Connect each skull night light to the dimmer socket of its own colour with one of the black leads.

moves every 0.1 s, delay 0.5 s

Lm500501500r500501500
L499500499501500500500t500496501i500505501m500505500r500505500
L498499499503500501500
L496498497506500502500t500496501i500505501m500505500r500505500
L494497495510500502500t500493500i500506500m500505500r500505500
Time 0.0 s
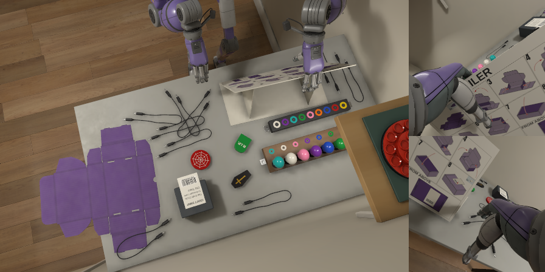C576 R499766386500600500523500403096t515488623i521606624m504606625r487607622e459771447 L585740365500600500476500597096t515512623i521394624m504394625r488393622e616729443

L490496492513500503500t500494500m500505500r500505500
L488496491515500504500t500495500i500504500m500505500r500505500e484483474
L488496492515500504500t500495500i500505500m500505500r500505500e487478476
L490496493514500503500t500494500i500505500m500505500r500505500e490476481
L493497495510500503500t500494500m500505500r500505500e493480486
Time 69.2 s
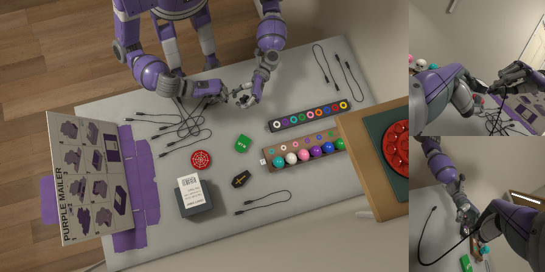C576 R520759349556579475583451527000t515538624i516558625m507545563r490543556e429762401 L534768351414534461473534590010t517471606i518435607m506457574r490460566e574753466

R510499501497499503500 L515507525513497479500e488505524
R512499502497498503500 L518509527514496475500e488504521
R512500502497498504500 L518510527515496473500
R513500502496498504500 L516511526515496472500
R515500502495498504500 L513513526516496472500
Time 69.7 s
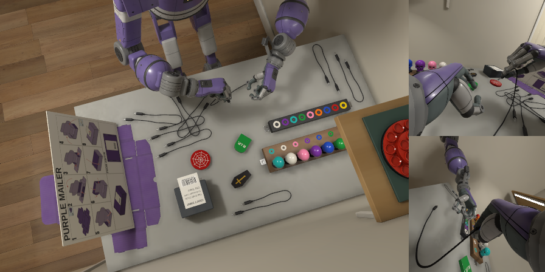C576 R522759350554580473583454530000t515538624i516558625m507545563r490543556e431762399 L546773362432566467480526594010t517471606i518435607m506457574r490460566e592736472

R516500503495498504500 L510516522515496474500
R516500503496497504500 L507520518513497477500
R512500502497497504500 L504521512509498485500
R508500501497499503500 L501518506504500493500
R505499501 L500513502
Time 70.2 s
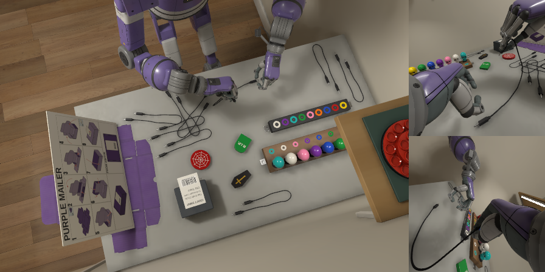C576 R529759351549582470585462536000t515538624i516558625m507545563r490543556e436762395 L556779376472595485481510598010t517471606i518435607m506457574r490460566e588738479

L500506500
R500500501500499500500
R500500500
hold
hold
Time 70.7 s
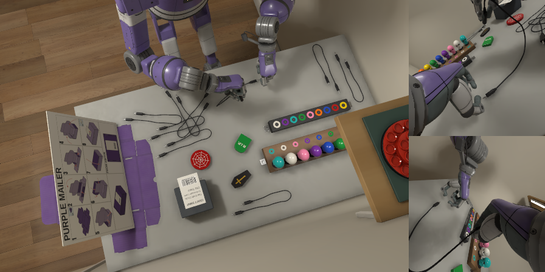C576 R535759351545583466586470541000t515538624i516558625m507545563r490543556e441761391 L560788384500600500478500598010t517471606i518435607m506457574r490460566e583743478

hold
L498502500
L497504499
L494508498
L491511497
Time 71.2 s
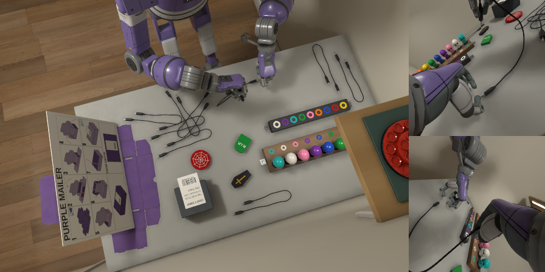C576 R535759352545583466586470542000t515538624i516558625m507545563r490543556e441761391 L560789384500600500479500598010t517471606i518435607m506457574r490460566e583743478

L491514498
L495514499
L498511500
L499507500
hold
L500501500
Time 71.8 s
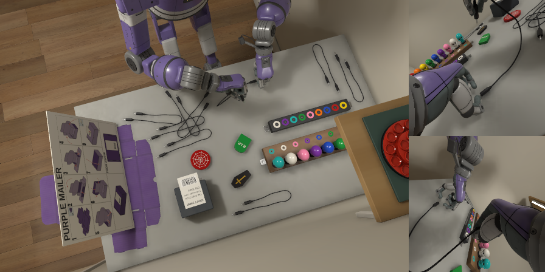C576 R535759352545583466586470542000t515538624i516558625m507545563r490543556e441761391 L557793383500600500479500598010t517471606i518435607m506457574r490460566e580746477

Li499500501
hold
Lt500497501i500502501
Lt500495500i500504500
Li500505500
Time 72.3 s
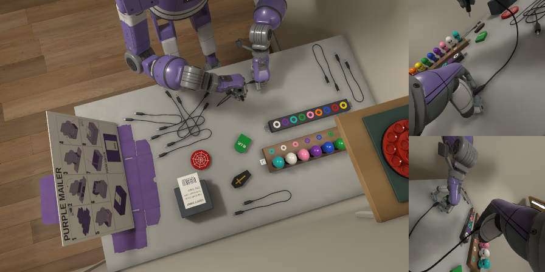C576 R535759352545583466586470542000t515538624i516558625m507545563r490543556e441761391 L556797383500600500479500598010t517471606i518436607m506457574r490460566e578747477

Li500505500
Lt500498500i500504500
Li500504500
Lt500501500i500500501
Lt500499499i500502499r500500499
Lt501495497i501505497m500500497r500500497
Lt501492496i501508496
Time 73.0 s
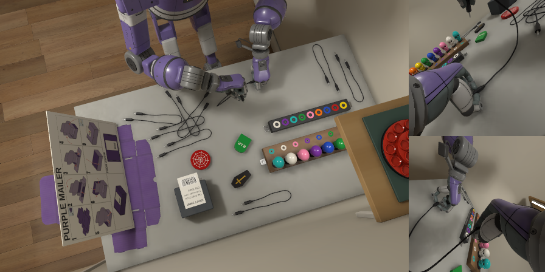C576 R535759352545583466586470542000t515538624i516558625m507545563r490543556e441761391 L556797383500600500479500598002t517466606i518441607m507457574r490460566e578747477

Lt501494497i501506497m500500497r500500497
L500500500t501496499i501504499m500500497r500500497
Lt500498500i500502500m500500497
Lr500499498
Li500503499
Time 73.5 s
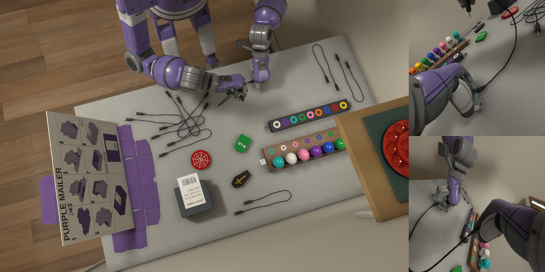C576 R535759352545583466586470542000t515538624i516558625m507545563r490543556e441761391 L556797383500600500479500598000t518465605i519443606m507456572r490460563e578747478

L500500500
R501499499501501500500 L500493500
R504498497502501500500e501497492 L500484499500500501500
R509494491504502500500e504494482 L502470493497499502500t501496498i501504499r500500501
R514491485506503501500e512492477 L504461485493498504500t501495498
R519488480508504501500e517487470 L507459473488498506500i501505498r500499500
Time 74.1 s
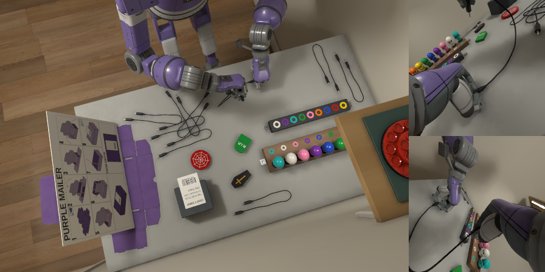C576 R535759352545583466586470542000t515538624i516558625m507545563r490543556e441761391 L556797383500600500479500598001t517465606i519443607m507456568r490459560e578747477

R523486478509505501500e519484468 L509463463484498508500t501494498i501506497m500499499r500500499
R523485477510505501500e517481467 L511468457482497509500i501507496m500499498r500500498
R521486479509504501500e517482472 L511473457482497509500t501493497r500500498
R518487481508504500500e514482475 L510475460482497509500t500492496i501508495m500500498r500499498
R516489484507504500500e510484479 L508479466484497508500
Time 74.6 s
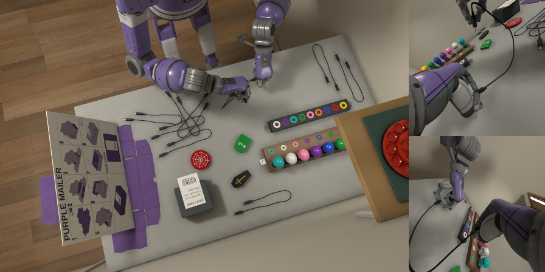C576 R540756347543585471588468536000t515538624i516558625m507545563r490543556e446758381 L557783378496600493477506597000t518465606i519444608m507457568r490459561e582746475

R511492488505503500500e506487484 L506484477488498505500t501491496i502509495m500500498r500499498
R507495492503502500500e503490489 L503489486493498503500
Re500496495 L502494495497499502500
R501499499
L500501500499500500500m500499499
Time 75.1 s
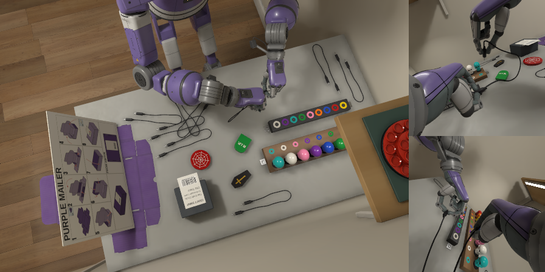C576 R551749337540590482591464523000t515538624i516558625m507545563r490543556e454748366 L562768355482591462469531590000t518464606i519444608m507456566r490458558e581749466

hold
hold
hold
hold
hold
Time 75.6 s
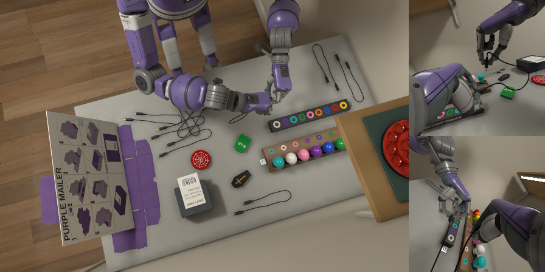C576 R554747334539591485591464520000t515538624i516558625m507545563r490543556e455745363 L563763350478586454466538586000t518464606i519444608m507456564r490457556e580750465

B503503503
B508510508
B515517513
B520523517
B525528522
B528533525
B530535527
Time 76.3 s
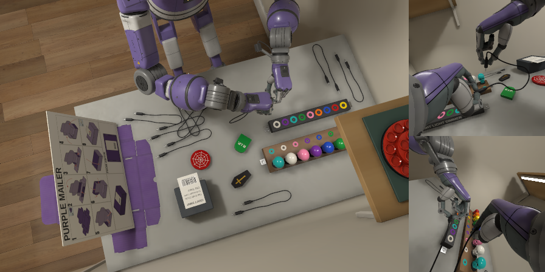C576 R556747334540590485591463521000t515538624i516558625m507545563r490543556e458745363 L565763350479586453465539585000t518464606i519444608m507455563r490457556e581750465

B530536528
B530535527
B528533526
B525529523
B522525520
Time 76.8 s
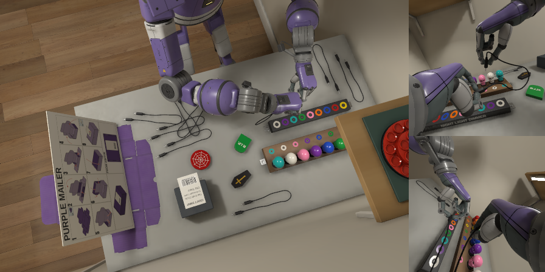C576 R585747335541591488589464528000t515538624i516558625m507545563r490543556e484745355 L593763351483586451458538582000t518464606i519444608m507455563r490457556e599750468

B517519515
B511513510
Li501510494r500500499
hold
hold
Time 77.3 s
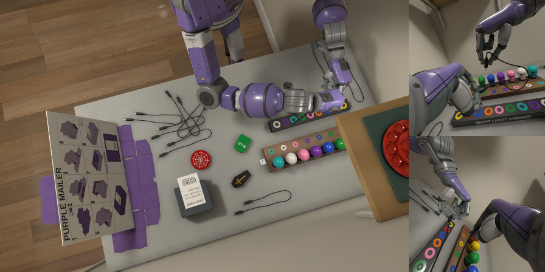C576 R616747339541591492586464536000t515538624i516558625m507545563r490543556e514745350 L623764356487586450451538578000t518464606i519444608m507455563r490457556e618750472

hold
hold
hold
hold
hold
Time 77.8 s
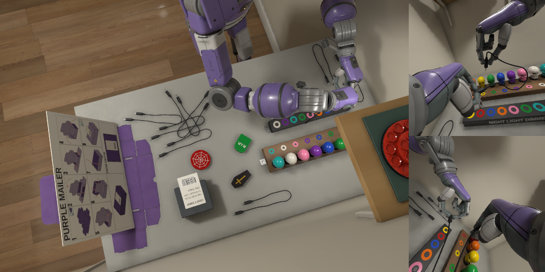C576 R622747340542591493585464537000t515538624i516558625m507545563r490543556e519745349 L628763357488586450449538577000t518464606i519444608m507455563r490457555e622750474

hold
hold
hold
hold
hold
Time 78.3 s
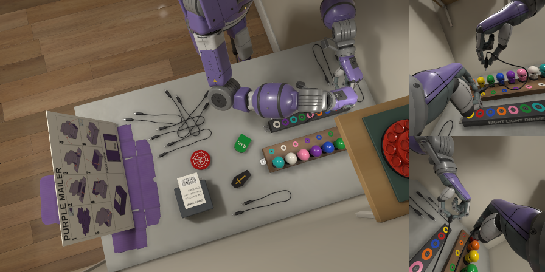C576 R622747340542591493585464537000t515538624i516558625m507545563r490543556e519745349 L628763357488586450449538577000t518464606i519444608m507455563r490457555e621750473

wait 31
R503503502500499501500 L501498502498500501500
R507507505500498503500 L503496504497499502500
R515512510500497507500e513489493 L506492508494499504500
R522516515500496510500e519480486 L509488511490498505500
R530520519499495512500e531475490 L511484515487497507500
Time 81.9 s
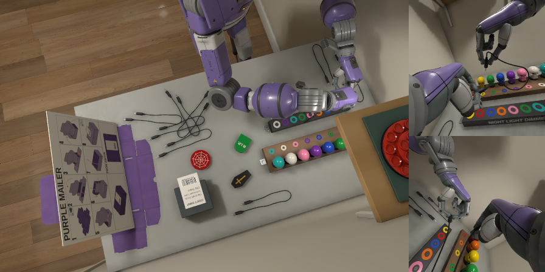C576 R622747340542591493585464537000t515538624i516558625m507545563r490543556e519745349 L628763357488586450449538577000t518464607i519444608m507455563r490457555e622750473

R535523522499494514500 L513482517486497509500
R534528522500493514500 L514481519485497509500
R529535520500494512500e540482514 L514483518485497508500
R519537513500496508500e525486507 L510486514488497507500
R510537506500498504500e513491502 L507490509491498505500t500492496i502510493
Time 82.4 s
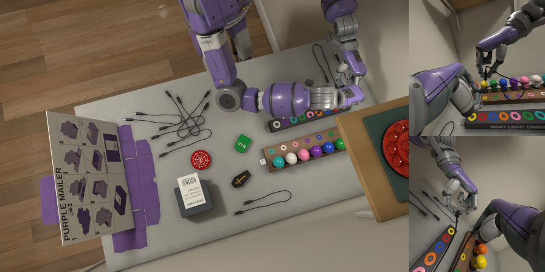C576 R631755346529596495587476543000t515538624i516558625m507545563r490543556e529738345 L631758361483577438444544570000t518464607i519444608m507455563r490457555e620748482

R502529501e503498500 L503495504495499503500
R500517500499500500500e500499500 L502497502
R500508500 L500500501499500500500
R500503500
L500500500
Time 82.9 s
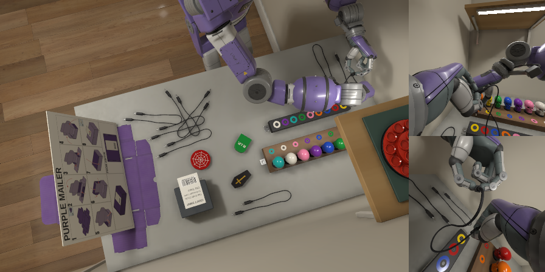C576 R643773354510599497586493551000t515538624i516558625m507545563r490543556e546730350 L637749369477557421434550556000t518464607i519444608m507455563r490457555e617743493

hold
hold
hold
hold
hold
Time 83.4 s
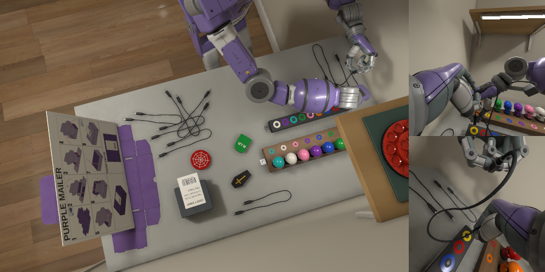C576 R643777354510599496586493551000t515538624i516558625m507545563r490543556e546729350 L638748369477555420434551554000t518464607i519444608m507455563r490457555e617743493

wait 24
R500502500504500501500
R501505499507500501500e505496501
R501507499506500501500e504496499
R500508499e502497499
R500508499e500499500
R500507499e500498500
R500506500 L500501500
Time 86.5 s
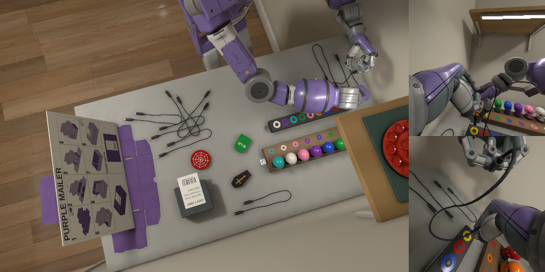C576 R643778354510600499586492551000t515538624i516558625m507545563r490543556e547729350 L638748369477556420434551554000t518465607i519444608m507455563r490457555e617743493

hold
hold
hold
hold
hold
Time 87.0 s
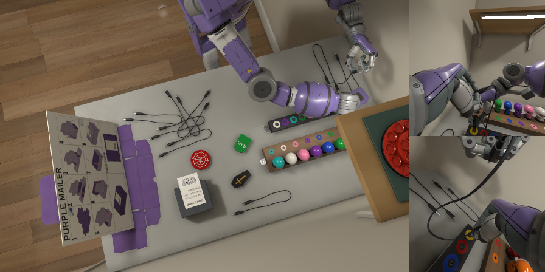C576 R644781354510599503586490550000t515538624i516558625m507545563r490543556e548727350 L638748369477555420434551554000t518465607i519444608m507455563r490457555e617743493

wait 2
R499505499t502518493i504480492
R499507499t502521491i504477490e499499499
R499508499t502522491e499499498
R498509498i500476489e499499498
Re499500500
hold
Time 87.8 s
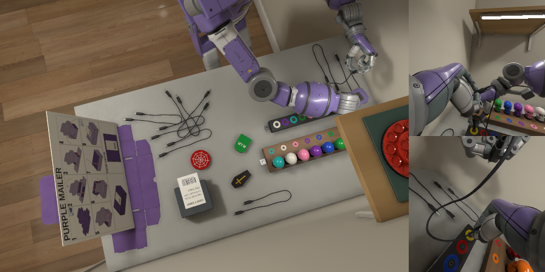C576 R644781354509600503586490550000t515538624i516558625m507545563r490543556e548728350 L637748369477556420434551554000t518465607i519444608m507455563r490457555e617743493

hold
hold
hold
hold
hold
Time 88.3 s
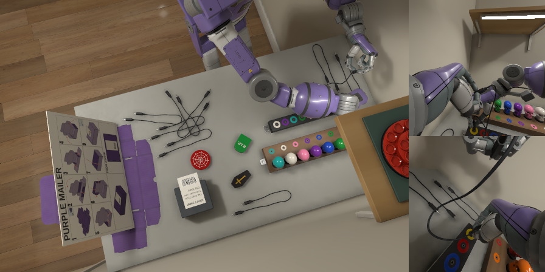C576 R644782354510599503586490550000t513540623i518558626m507545563r490543556e548726349 L637748369477555420434551554000t518465607i519444608m507455563r490457555e617743493

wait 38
R500502500500500500500
R500499500t504516493i501480491m500499501r500500501e499497497
R500499500t503504498i500493496m499499505r500499505e499495496
R500499500t503492501i499505500m499497507e500495497
Rt502490501i499509501m500499506r501497507
R500498500t502490501i499510501m500500503r500499507
R500493500i499506500m500500502r500499505 L500500499500500501500
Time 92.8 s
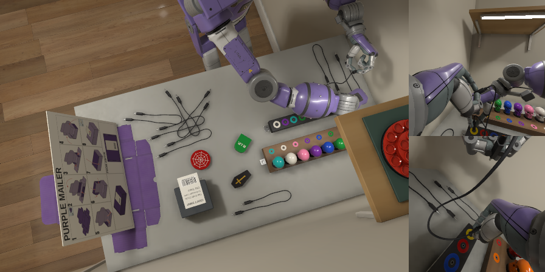C576 R644782354510599503586490550000t512539623i516558625m507545563r490543556e548726349 L638748369477556420434551554000t518465607i519444608m507455563r490457555e617743493

R500485500t500498500i500501500m500500502 L501500498499500502500
R499472499500499499500m500500502 L502499496498499503500
R497461498501497498500m500500502 L502498493498499504500
R495451497501493494500m500500502 L503498490497499506500
R492447495500489491500t500501500 L504498489496499507500
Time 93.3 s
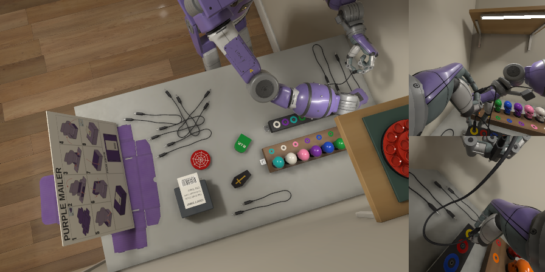C576 R644780354510599503586490550013t516527624i515567625m506543570r490540566e548724347 L638748369477555420433551554000t518465607i519444608m507455563r490457555e617743493

R490449493500486489500m500501501e487487483 L504497488495498507500
R489450492500484488500e488487485 L504497487495498508500
R489453491500483487500e491489489 L504497487496499508500
R490455491501483486500e494490492 L505496487496499508500
R490458492501482485500 L505496486495498508500
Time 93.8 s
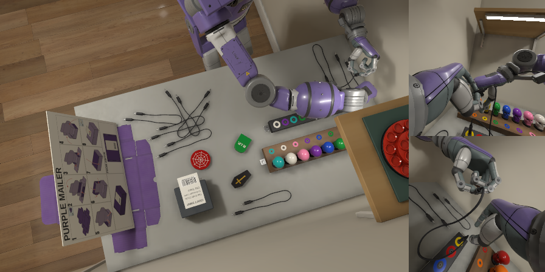C576 R642759352518598504580483558012t515527624i515566626m507543573r490540566e543719340 L639747365474549417428547551000t518465607i519444608m507455563r490457555e617746489

R491462492500481485500 L505497485494498509500
R496473493500482486500 L505496484494498510500
R501485497500484487500 L506496485495498510500
R505499501500490492500 L505498489496498507500
R507507502 L503498493497499504500
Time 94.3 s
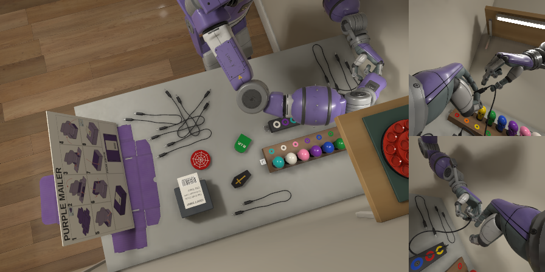C576 R637733348540591513551466579012t515528624i515566626m507544574r490540566e538713334 L641745358469537412420540545000t518465607i519444608m507455563r490457555e616751481

R505508502
hold
hold
hold
hold
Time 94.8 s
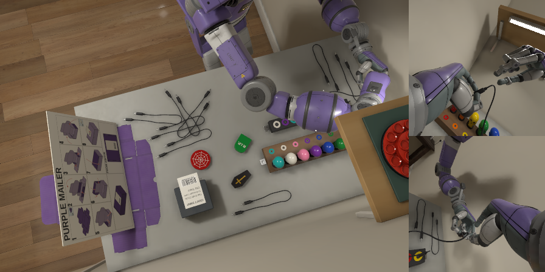C576 R638726347551582524525459588012t515528624i515566626m507544574r490540566e543711336 L643743351467525409414532540000t518465607i519444608m507455563r490457555e614755473

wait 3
R501502501502500501500
R502505501504501502500 Lt500491495i502509494
R506511501506503503500
R508515500508505504500
R508518503510505505500
R506518505509504505500
R502515506
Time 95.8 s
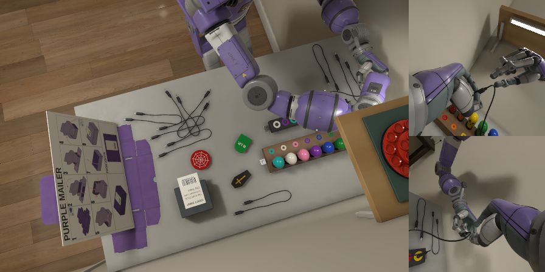C576 R638728348550583525526458587012t515528624i515566626m507544574r490540566e544712337 L643742351467525409414532539000t518465607i519444608m507455563r490457555e614755473

R499508505502501501500
R498504503
hold
hold
hold
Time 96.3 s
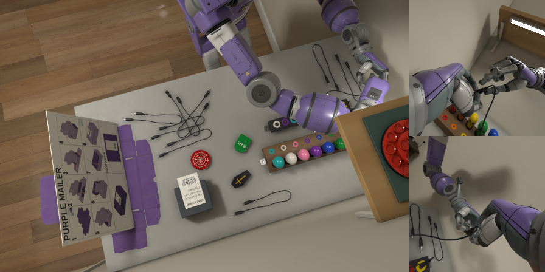C576 R642736350546582534536448578012t515528624i515566626m507544574r490540566e547715341 L643743351467525409414532539000t517464606i519444608m507455563r490457555e614755473

hold
hold
hold
Rt500501500i500498500
Rt500505500i500494500
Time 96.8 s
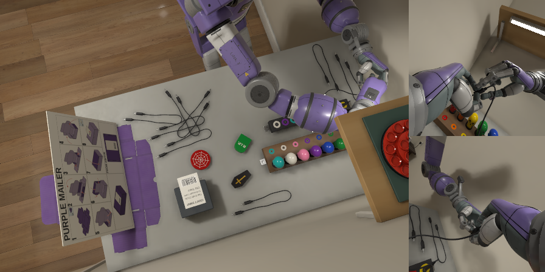C576 R641738351546582534536448577012t515528624i515566626m507544574r490540566e546717341 L643743351467525409414532539000t517464606i519444608m507455563r490457555e614755473

hold
Ri500494500
Rt500504500i501494500
Rt500504500i501494500
Rt499504500i500499499
Rt500504500 L500500500
Rt500504499i501492498
Rt501509496i502485496m500500498r500501498
Rt501515494i503480493m500500497r500500497
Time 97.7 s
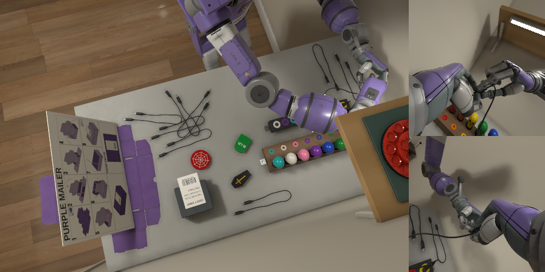C576 R641738351546582534536448577003t516534624i516559626m507544574r490540566e546716341 L643743351467525409414532539000t517464606i519444608m507455563r490457555e614755472

Rt502517494i504479492m500500497
Rm500500497r500500497 Lt502491495i501509494
Rm500500497r500500497
Rm500500497
Rm500500497r500501497
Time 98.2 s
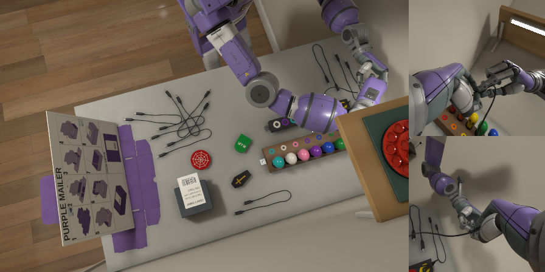C576 R641738351546582534536448577000t515536624i516556626m507544573r490541565e546716341 L643743351467525409414532540000t517464606i519444608m507455563r490457555e613755472

Lt501492496i502508495
Rm500500497r500501497 Lt501496498i501504498
Lt500501500i500499500
hold
Rm500501498r500501498 Lt500502500i499498500
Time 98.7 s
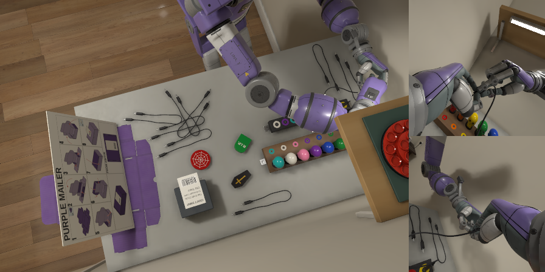C576 R641738351546582534536447577000t515536624i516556626m507544568r490541560e546716341 L643743350467525409414532539000t518465606i519444608m507455563r490457555e613755472

Lt500503501i499497500
Lt500504500i499496500
Lt500505501i499493500m500501505r500502505
Lt500503500m500500506r500503506
Lm500500506r500503507
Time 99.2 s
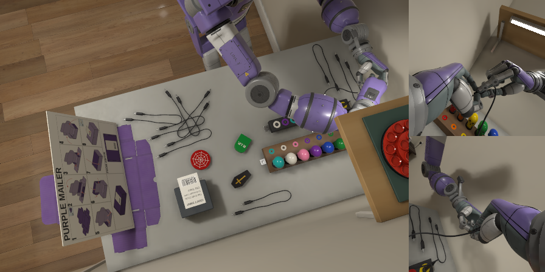C576 R641738351546582534536448577000t515535624i516555626m507544565r490542557e546716341 L643743351467525409414532539002t518466607i519443608m507455563r490457555e614755472

Lt500500499m500500505r500501506
Lm500501504
Lm500501504r500499503
hold
hold
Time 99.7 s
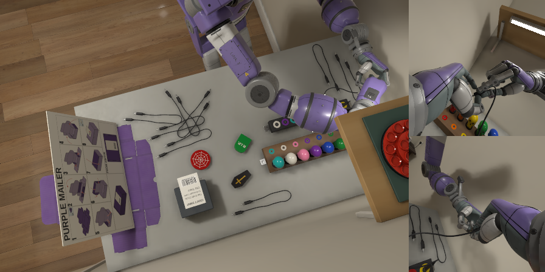C576 R641738351546582534536448577000t515535624i516555626m507545563r490542556e546717341 L643743351467525409414532539011t518471607i517436608m507455569r490460561e614755473

L502501504
L505504511
R500501500500501500500 L503506521
R500504499499503501500 L497506531500501501500
R499511495497511506500 L488497522501501501500
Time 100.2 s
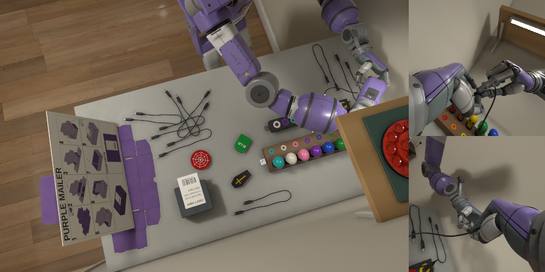C576 R641738351546582534536448577000t515535624i516555626m507545563r490542556e546717341 L643743351467525409414532539011t518471606i517435608m507456574r490460566e614755473

R498519490496520513500e477508488 L482486502501501501500
R497525484495526516500e475505486 L485482489
R498526481495527516500e481500488 L493485487500501501500
R500526479495526515500e489496491 L501490492
R501528476495525515500 L505494497501501501500
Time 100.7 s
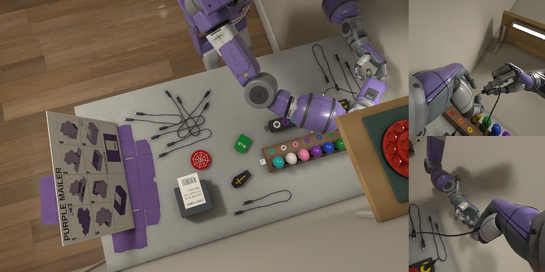C576 R641740350545584529543451575000t515535624i516555626m507545563r490543556e544718340 L642744361466525409414531540011t518471606i517435608m507456574r490460566e614750484

R501531475495524514500 L505497499
R501535474495523513500
R501540478496518511500 L501500500
R502542483497512508500
R501536491499506504500
